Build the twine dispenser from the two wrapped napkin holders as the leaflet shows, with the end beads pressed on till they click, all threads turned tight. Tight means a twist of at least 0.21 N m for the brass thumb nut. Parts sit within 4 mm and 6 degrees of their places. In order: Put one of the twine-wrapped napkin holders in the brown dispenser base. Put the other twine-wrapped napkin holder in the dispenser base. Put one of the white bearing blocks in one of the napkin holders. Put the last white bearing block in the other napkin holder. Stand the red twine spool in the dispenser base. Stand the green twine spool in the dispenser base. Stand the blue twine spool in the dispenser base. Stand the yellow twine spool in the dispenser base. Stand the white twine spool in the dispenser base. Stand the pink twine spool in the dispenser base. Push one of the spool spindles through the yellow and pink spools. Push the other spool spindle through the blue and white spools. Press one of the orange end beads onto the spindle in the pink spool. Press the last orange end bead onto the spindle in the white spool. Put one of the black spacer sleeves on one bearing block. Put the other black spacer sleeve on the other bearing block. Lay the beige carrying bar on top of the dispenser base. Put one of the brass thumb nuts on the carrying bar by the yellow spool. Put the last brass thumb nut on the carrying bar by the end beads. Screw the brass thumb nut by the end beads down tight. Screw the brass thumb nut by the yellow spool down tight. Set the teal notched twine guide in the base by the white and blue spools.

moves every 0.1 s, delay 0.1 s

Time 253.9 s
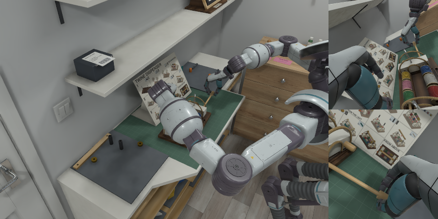C539 R574742596498600496410500544018t521538653i530577654m506576655e699686649 L506704519505597524482525405035t521480653i521404655m509446593e554681389

R482499466e467501490
R482499466e466500488
R482500466e466500487
R483500468m500499500e470500488
R489500479
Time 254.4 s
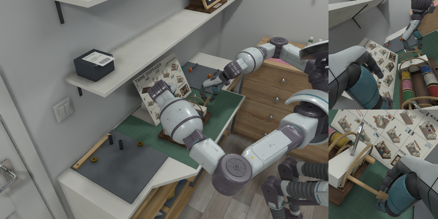C539 R565742579498600496410500544018t521538653i530577654m506577654e682686643 L506704519505597524482525405035t521480653i521404655m509446593e553681389

R496499492i500498500
hold
hold
hold
R499500499
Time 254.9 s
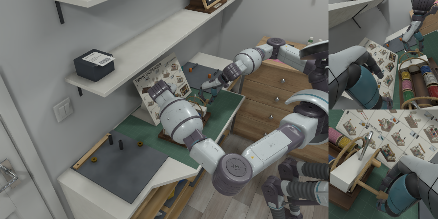C539 R564742575498600496410500544018t521539653i530578654m506577655e677686641 L506704519505597524482525405035t521480653i521404655m509446593e554681389

R499500497
R498500495500501500500
R498500494
R497500494
R497500494
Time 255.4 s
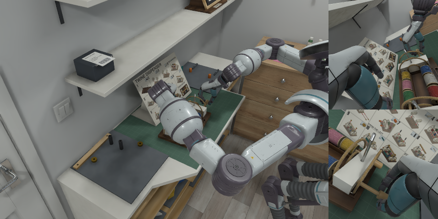C539 R563742573498600496411500545018t521539653i530577654m506577655e675687640 L506704519505597524482525405035t521480653i521404655m509446593e554681389

R497500495
R497500495
R498500496
hold
hold
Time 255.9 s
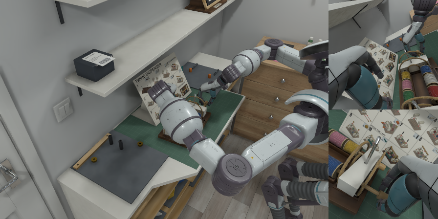C539 R561742571498600496411500545018t521539653i530577654m506577655e673687639 L506704519505597524482525405035t521480653i521404655m509446593e554681389

hold
R497500494
R494500488
R492500484e485498492
R492500485e485497492
R495500490
